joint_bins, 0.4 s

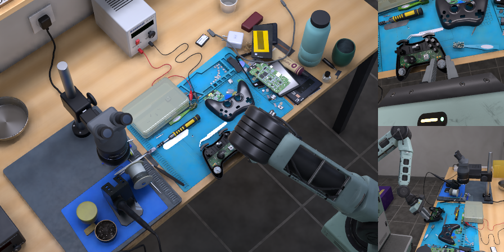R joints -34 54 -36 140 158 48 40, 659 -118 45, 60 0 -80, 1 -100 1, 23. Torso joints 654. Camera 123 562 1716, 36 -31 -88, -65 -76 0

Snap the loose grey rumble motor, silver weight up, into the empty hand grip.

128 130 129 127 129 129 128 88 128
